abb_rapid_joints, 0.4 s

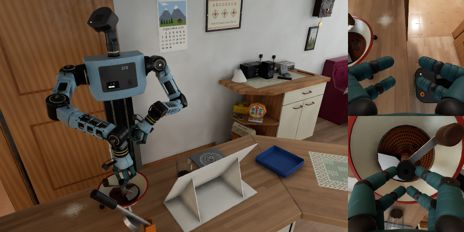R joints 79 21 -99 68 85 -75 -153, 549 -105 1065, 0 0 -100, -93 -37 0, 25, tips 19 -20 131, 19 21 131, -19 8 127, -19 -8 127. L joints 6 27 -34 124 -120 75 -133, 338 -19 1111, -1 -74 -67, -100 1 0, 32, tips 19 24 109, 19 -24 109, -19 -24 109, -19 24 109. Torso joints 934. Base. Camera 1368 -198 1765, -83 34 -45, 40 92 -4
T_ROB_R: MoveAbsJ [79.2,20.6,-98.5,68.0,84.8,-74.7,-153.0], vmax, fine, tool0;
T_ROB_R: g_MoveTo 24.5;
T_ROB_R: Set_thumb [18.5,-20.0,130.7];
T_ROB_R: Set_index [18.6,20.7,130.7];
T_ROB_R: Set_middle [-18.6,7.6,126.9];
T_ROB_R: Set_ring [-18.6,-7.8,127.0];
T_ROB_L: MoveAbsJ [6.5,26.8,-34.3,123.5,-119.6,75.1,-133.3], vmax, fine, tool0;
T_ROB_L: g_MoveTo 32.4;
T_ROB_L: Set_thumb [18.6,24.4,109.2];
T_ROB_L: Set_index [18.6,-24.2,109.2];
T_ROB_L: Set_middle [-18.6,-24.2,109.2];
T_ROB_L: Set_ring [-18.6,24.2,109.2];
Set_torso [933.7];
Set_base [0.0,0.0,0.0];

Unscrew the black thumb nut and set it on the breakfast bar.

T_ROB_R: MoveAbsJ [79.8,21.0,-98.1,68.6,85.1,-75.5,-152.8], vmax, fine, tool0;
T_ROB_R: g_MoveTo 9.9;
T_ROB_R: Set_thumb [18.5,-11.0,127.9];
T_ROB_R: Set_index [17.6,6.9,126.0];
T_ROB_R: Set_middle [-18.6,7.0,126.6];
T_ROB_R: Set_ring [-18.6,-8.2,126.9];
T_ROB_L: g_MoveTo 32.7;
T_ROB_L: Set_thumb [18.6,24.5,109.3];
T_ROB_L: Set_index [18.6,-24.0,109.4];
T_ROB_L: Set_middle [-18.6,-24.0,109.4];
T_ROB_L: Set_ring [-18.6,24.0,109.4];
Set_base [-0.1,0.1,0.0];
